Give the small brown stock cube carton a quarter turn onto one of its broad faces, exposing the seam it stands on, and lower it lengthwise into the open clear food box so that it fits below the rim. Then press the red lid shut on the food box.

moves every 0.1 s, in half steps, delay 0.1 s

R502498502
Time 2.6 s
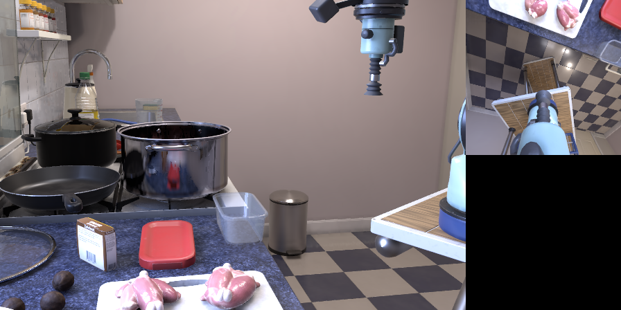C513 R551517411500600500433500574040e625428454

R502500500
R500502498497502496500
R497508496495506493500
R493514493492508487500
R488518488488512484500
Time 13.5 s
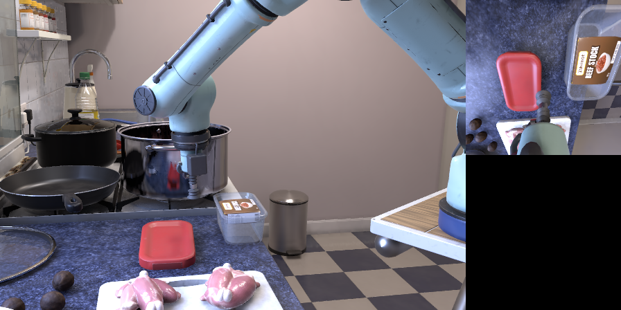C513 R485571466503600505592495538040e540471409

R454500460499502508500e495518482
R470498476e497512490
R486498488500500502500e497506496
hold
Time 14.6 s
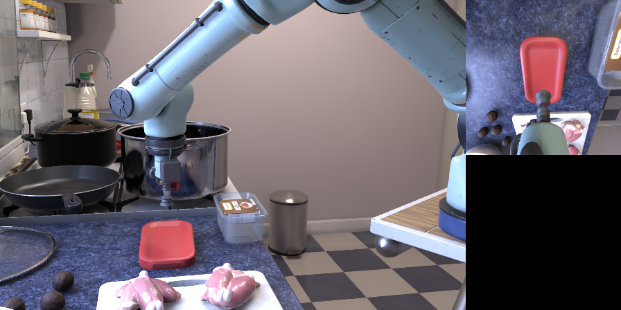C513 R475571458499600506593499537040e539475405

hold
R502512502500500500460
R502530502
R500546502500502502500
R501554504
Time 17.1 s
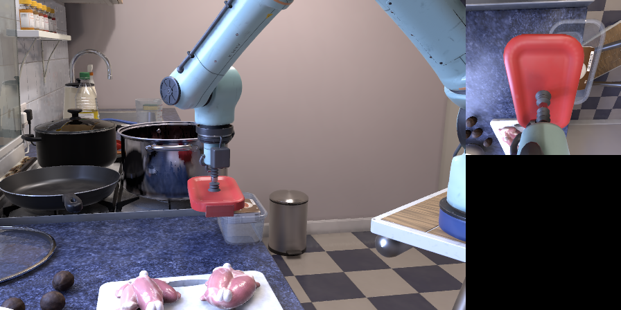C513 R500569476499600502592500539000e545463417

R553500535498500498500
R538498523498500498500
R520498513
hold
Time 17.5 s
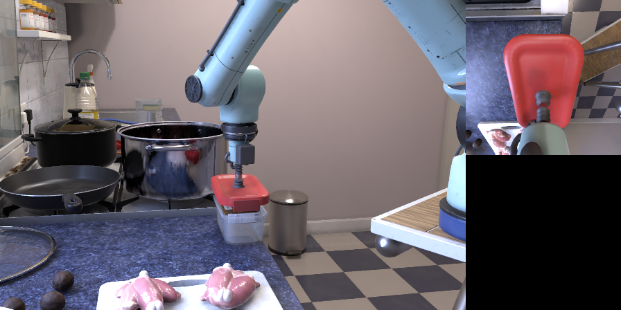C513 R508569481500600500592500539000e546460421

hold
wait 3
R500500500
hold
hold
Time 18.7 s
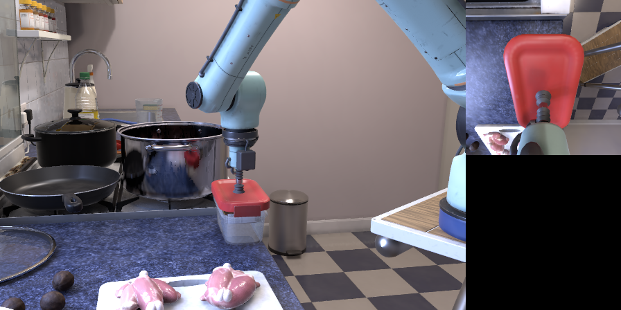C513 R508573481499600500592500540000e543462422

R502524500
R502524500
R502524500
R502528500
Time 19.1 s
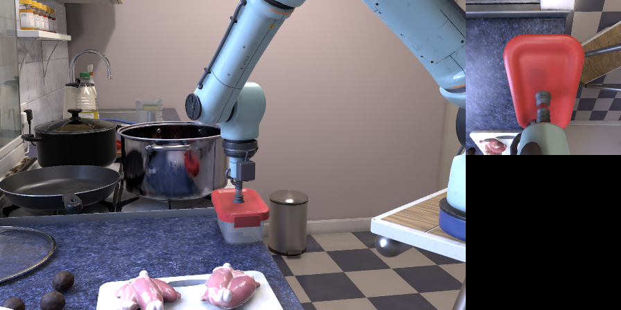C513 R508578481499600500592500540000e541464423

R502534500
R502534500
R502538500
R500542500
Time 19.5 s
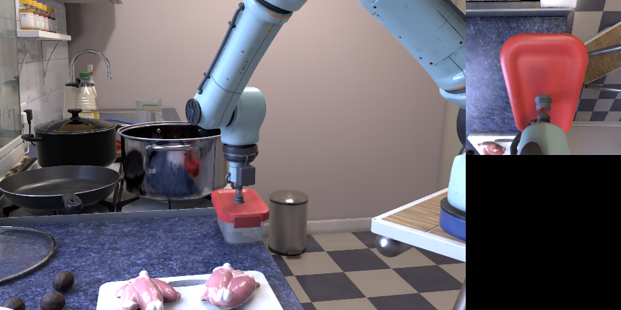C513 R508580481499600501592501540000e540465424

R498500502
hold
hold
R502502500
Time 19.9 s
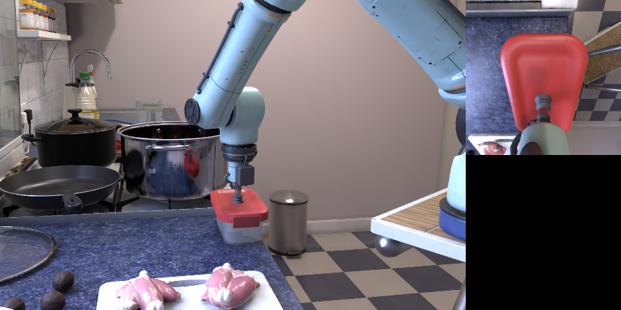C513 R508580482499600500592500540000e540465424

R502502500
R502500500
R502498500
hold
R502494500
R502490500
R502486502
R502484502
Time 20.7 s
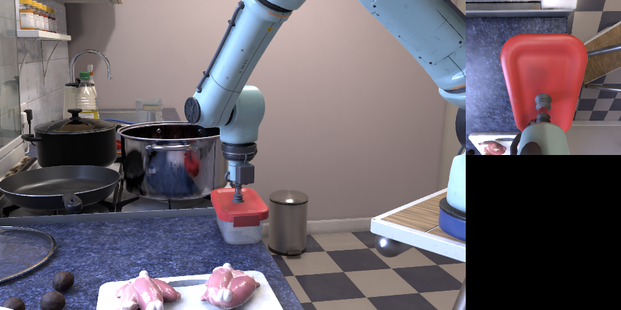C513 R508579482500600500592500540000e540464424

R502486500
hold
hold
R502498500
R502508500
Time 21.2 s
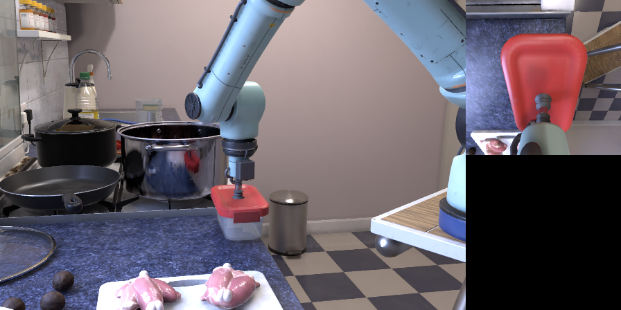C513 R508577482500600500592500540000e541463424

R502516502500500500530
R502510502
hold
hold
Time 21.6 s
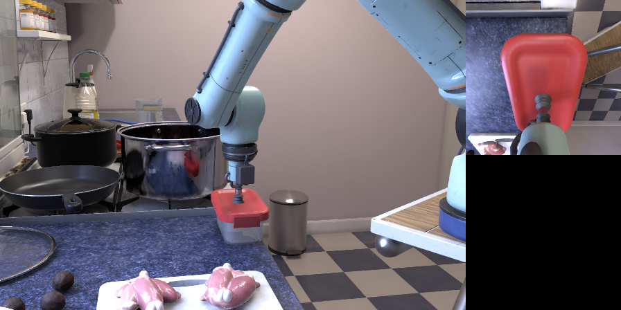C513 R508579482500600500592500540040e540465424

hold
R502500500
R502496500
R502488500
R502480500
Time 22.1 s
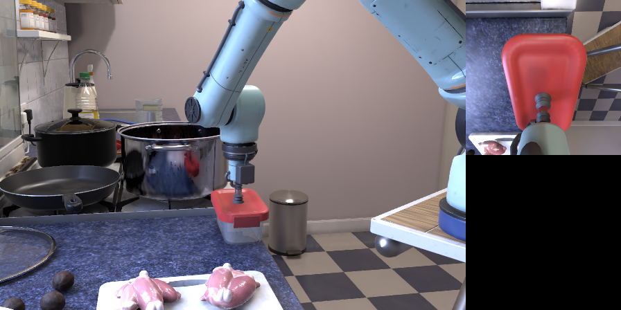C513 R508579482499600500592500540040e541464424

R502468500
R504454499
R510438499
R520428495
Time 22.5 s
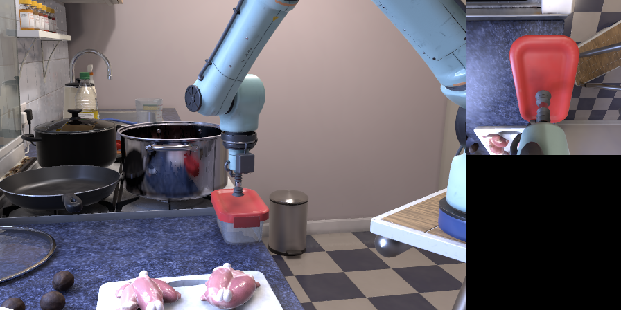C513 R508571482500600500592500540040e547458422

R533426489
R544428486e566452480
R548432485e570454482
R546440485e569458488
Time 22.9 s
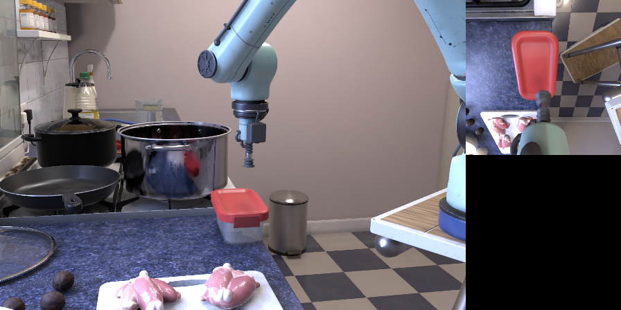C513 R515555479499600500592500540040e561448419

R537454491e556468494
R525468494e538480497
R514484496e520490497
R506494499e506498497
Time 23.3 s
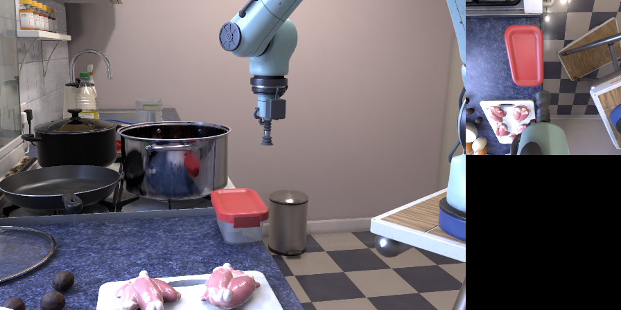C513 R522546477499600500592500540040e570442418

hold
hold
hold
hold
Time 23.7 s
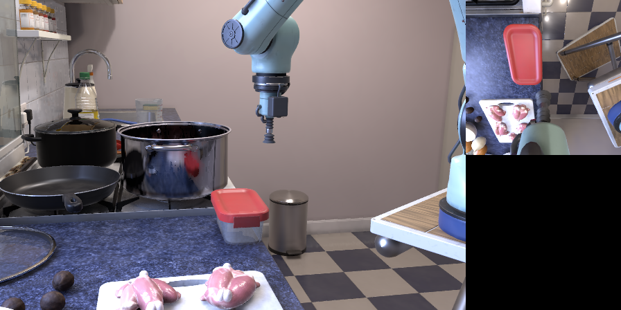C513 R522546477500600500592500540040e570443418

hold
hold
hold
hold
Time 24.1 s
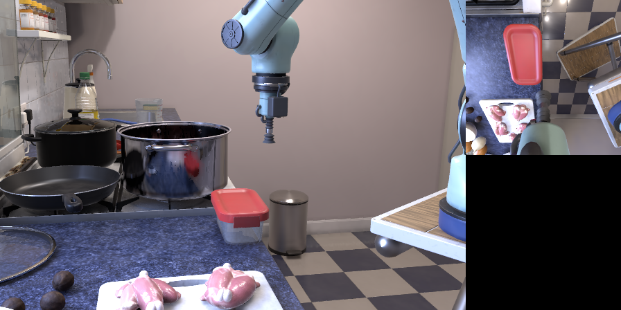C513 R522546477500600500592500540040e570443418

done
